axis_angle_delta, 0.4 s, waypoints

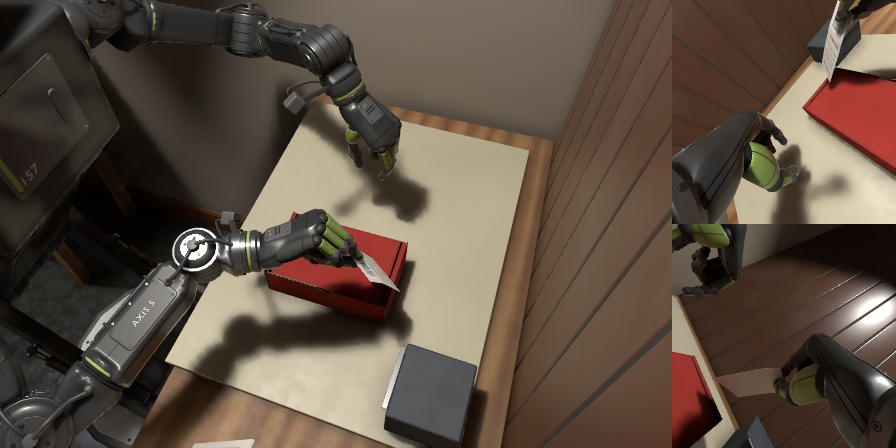R 557 47 204, 83 13 -55, 40 55 73, 0, tips 16 38 123, 17 49 125, 6 45 63, -10 43 57, -22 42 51. L 510 264 149, 1 0 -100, -95 30 -1, 21, tips 15 -21 124, 16 -72 125, 7 -44 75, -10 -40 66, -21 -39 60. Base. Camera 710 -359 895, -23 53 -81, 93 36 -3

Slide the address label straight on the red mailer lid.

right position: -2.6 3.2 -0.3; rotation: 0.00 0.03 1.00 17.1; gripper: 0.0; thumb: 0.2 0.9 -0.3; index: 0.2 -1.0 -0.4; middle: 0.0 0.0 0.0; ring: 0.0 0.0 0.0; little: 0.0 0.0 0.0
left position: 0.0 0.0 0.0; gripper: 2.1; thumb: 0.0 0.0 0.0; index: 0.0 0.0 0.0; middle: 0.0 0.0 0.0; ring: 0.0 0.0 0.0; little: 0.1 0.0 -0.1
base: 0.0 0.0 0.0
